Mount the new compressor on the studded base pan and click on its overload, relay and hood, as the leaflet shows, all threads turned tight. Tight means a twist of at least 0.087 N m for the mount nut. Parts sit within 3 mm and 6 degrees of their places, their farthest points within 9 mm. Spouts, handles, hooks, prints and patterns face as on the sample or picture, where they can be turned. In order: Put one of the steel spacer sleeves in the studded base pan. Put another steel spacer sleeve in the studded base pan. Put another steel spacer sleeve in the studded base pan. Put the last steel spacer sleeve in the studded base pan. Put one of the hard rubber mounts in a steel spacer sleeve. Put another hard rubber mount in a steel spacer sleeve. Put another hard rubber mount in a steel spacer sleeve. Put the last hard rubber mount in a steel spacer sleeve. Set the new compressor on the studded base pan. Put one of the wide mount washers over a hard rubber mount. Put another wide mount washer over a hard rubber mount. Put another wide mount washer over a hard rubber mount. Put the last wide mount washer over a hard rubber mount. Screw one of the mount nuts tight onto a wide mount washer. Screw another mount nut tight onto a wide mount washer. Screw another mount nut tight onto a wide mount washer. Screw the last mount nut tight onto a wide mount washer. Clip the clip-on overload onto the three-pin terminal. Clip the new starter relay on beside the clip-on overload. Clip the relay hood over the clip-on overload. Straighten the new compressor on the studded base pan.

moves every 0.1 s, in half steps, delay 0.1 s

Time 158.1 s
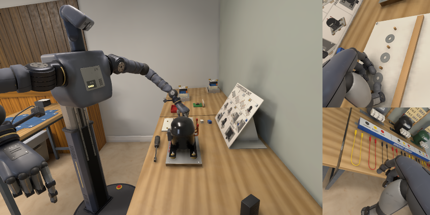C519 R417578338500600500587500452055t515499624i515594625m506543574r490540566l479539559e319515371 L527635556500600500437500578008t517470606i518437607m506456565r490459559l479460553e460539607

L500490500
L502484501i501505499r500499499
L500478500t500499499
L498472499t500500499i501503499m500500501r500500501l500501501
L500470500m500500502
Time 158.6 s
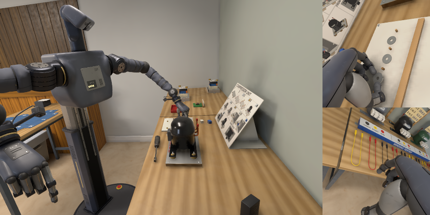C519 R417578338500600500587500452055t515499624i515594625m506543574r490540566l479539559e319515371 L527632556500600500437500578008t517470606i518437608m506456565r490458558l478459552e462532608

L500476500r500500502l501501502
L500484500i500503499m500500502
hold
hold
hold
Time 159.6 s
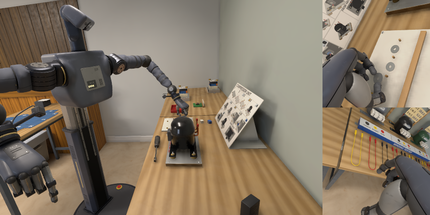C519 R417578338500600500587500452055t515499624i515594625m506543574r490540566l479539559e319515371 L526626552500600500433500574009t517470606i518438608m506456567r490458560l479460554e465524607

L489490464499488502500
L486492456499484502500
L486490451500482500500e473552509
L486486451501480498500e463572509
L484486446501476498500e457592502
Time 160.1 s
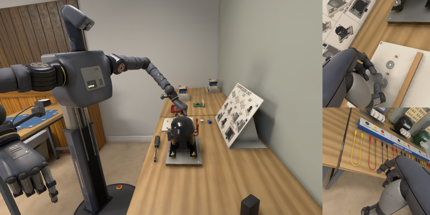C519 R417578338500600500587500452055t515499624i515594625m506543574r490540566l479539559e320515371 L522623540499600500424500565009t517470606i518438608m506456567r490458560l479460554e460534608

L482486436500472500500e459610489
L482488431500468500500e465618472
L481490433500464500500e473612458
L482490436500464500500
L481492438500464500500
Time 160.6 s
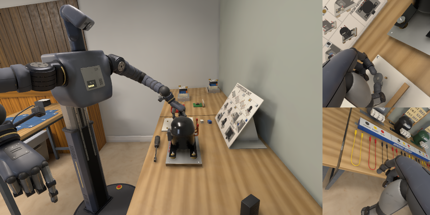C519 R417578338500600500587500452055t515499624i515594625m506543574r490540566l479539559e320515371 L518620524500600500408500540009t517470606i518438608m506456567r490458560l479460554e452562600

L479494437500464500500i501504498
L477494432500466500500t500499500i501503498
L477496423502468501500i501504498
L475498413502468501500t499499500
L475498417502470501500t499498499
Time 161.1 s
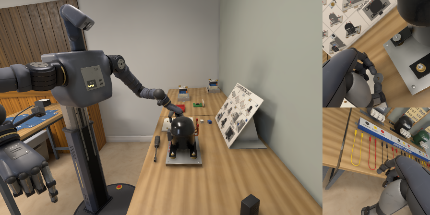C519 R417578338500600500587500452055t515499624i515594625m506543574r490540566l479539559e320515371 L512618505500600499400500510009t517471607i518438607m506456567r490458560l479460554e452585576

L477498427501474498500
L483498448501480498500
L490500466500486500500m500500499r500500499
L494502484t500498498l500500499
L498502495
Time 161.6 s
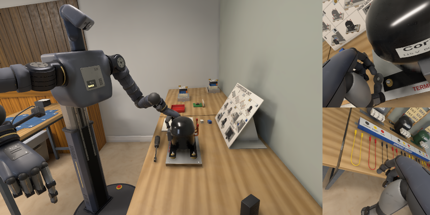C519 R417578338500600500587500452055t515499624i515594625m506543574r490540566l479539559e320515371 L508618490500600500400500490009t517470607i518438608m506456567r490458560l479460554e452593559

hold
hold
L499510502
L499520502e499500506
L499526502e498500508
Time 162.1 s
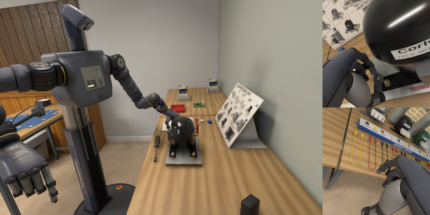C519 R417578338500600500587500452055t515499624i515594625m506543574r490540566l479539559e320515371 L508619489500600500400500490009t517470607i518438608m506456566r490458559l479460553e452593559

L499524502
L499522502
L499516502
L500512500
L500512500
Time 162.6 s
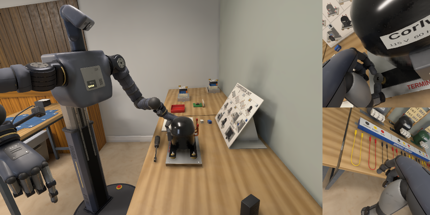C519 R417578338500600500587500452055t515499624i515594625m506543574r490540566l479539559e320515371 L507625490500600500400500491009t517470607i518438608m506456566r490458559l479460553e451593561

hold
hold
L500500500
hold
Lt500499499i500503499
Li500501500
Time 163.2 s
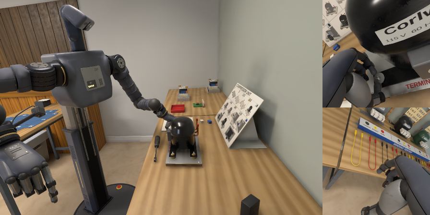C519 R417578338500600500587500452055t515499624i515594625m506543574r490540566l479539559e320515371 L507626490500600500400500491008t517470607i518438608m506456566r490458559l479460553e450594561

Lt500501500i500499500
Lt500503500i500498500
Lt500504500i500496500
Lt499505500i499493500m500501503r500500502l500500502
Lt500503500m500501505r500502503l501502503
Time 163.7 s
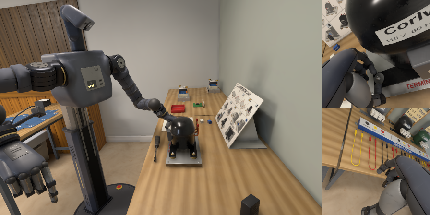C519 R417578338500600500587500452055t515499624i515594625m506543574r490540566l479539559e320515371 L507626490500600500400500491014t517474607i518434608m506456567r490458559l478460554e450594561

Lm500500506r500502504
Lm500500505r500502503l501501503
Lr500500502l500500502
L500498500r500500502
L500492500l500500502
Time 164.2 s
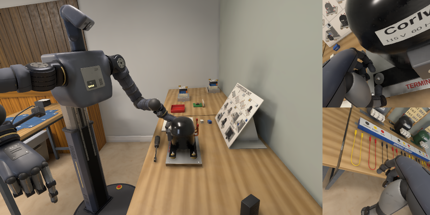C519 R417578338500600500587500452055t515499624i515594625m506543574r490540566l479539559e320515371 L507626490500600500400500491017t517476607i517430608m506457574r490460564l479461558e450594561

L500484500r500500502
L500480500
L500482500r500499501
L500488500
hold
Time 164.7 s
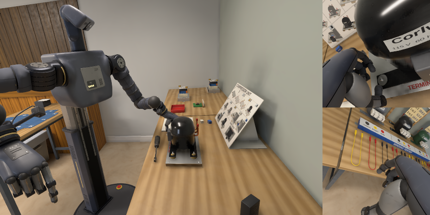C519 R417578338500600500587500452055t515499624i515594625m506543574r490540566l479539559e320515371 L507622490500600500400500491017t517476607i517430608m506457574r490460566l479461559e451593560

hold
hold
L503492508
L507482517
L512470530500506500500
L519460544500514500500
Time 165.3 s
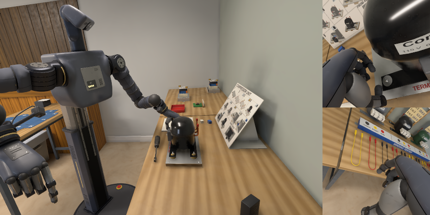C519 R417578338500600500587500452055t515499624i515594625m506543574r490540566l479539559e320515371 L509618493500600500400500492017t517476607i517430608m506457574r490460566l479461559e452592563

L527446559500520500500
L531438570500522500500e524446580
L534436578500522500500
L535436581500524500500
L534438583501526503500
